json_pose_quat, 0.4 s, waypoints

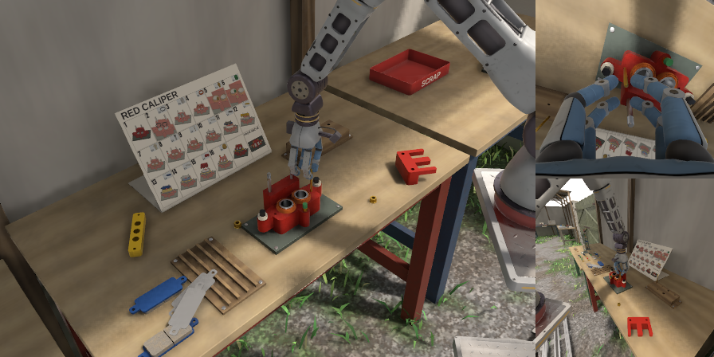R 693 -202 951, 2 1 -100, 33 94 1, 16, tips 18 -16 147, 18 16 147, -18 16 146, -18 -16 147. Base. Camera 626 873 1752, 12 -78 -61, -99 -12 -5
{"arm": {"position": [0.693, -0.202, 0.951], "rotation": [0.010, 0.168, 0.986, 0.005], "gripper": 0.016, "thumb": [0.018, -0.016, 0.147], "index": [0.018, 0.016, 0.147], "middle": [-0.018, 0.016, 0.146], "ring": [-0.018, -0.016, 0.147]}, "base": [0.000, 0.000, 0.000]}

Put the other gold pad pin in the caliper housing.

{"arm": {"position": [0.695, -0.212, 1.021], "rotation": [0.008, 0.168, 0.986, 0.004], "gripper": 0.017, "middle": [-0.018, 0.016, 0.147]}, "base": [0.000, 0.000, -0.001]}
